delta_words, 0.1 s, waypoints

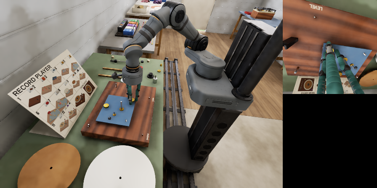R -21 562 596, 0 100 0, 70 0 -71, 35. Base. Camera 651, 4 66 75, 100 -6 0

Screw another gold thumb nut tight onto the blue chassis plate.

R right 1 tipaway 0 open 2 B500500500
